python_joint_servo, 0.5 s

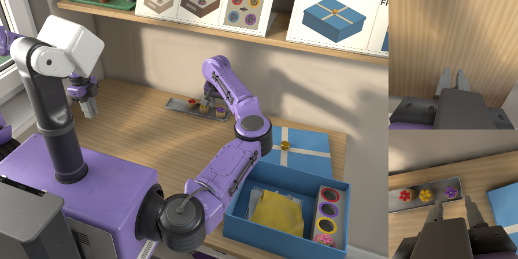R joints 101 21 80 62 -68 -87 67, 699 -132 80, 37 0 -93, 0 -100 0, 48. L joints 169 23 7 116 -5 -65 -57, 439 257 112, 1 -9 -100, -100 0 -1, 16. Torso joints 566. Base. Camera -329 -423 841, 72 28 -64, 37 -93 1
right.servo_j([1.760, 0.374, 1.403, 1.088, -1.181, -1.517, 1.177])
right.gripper.move(0.048)
left.servo_j([2.942, 0.401, 0.116, 2.031, -0.089, -1.138, -0.990])
left.gripper.move(0.016)
torso.move(0.566)
base.move(0.000, 0.000, 0.000)

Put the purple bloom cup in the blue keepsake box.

right.servo_j([1.710, 0.298, 1.395, 0.953, -1.201, -1.464, 1.104])
base.move(0.000, 0.000, -0.001)
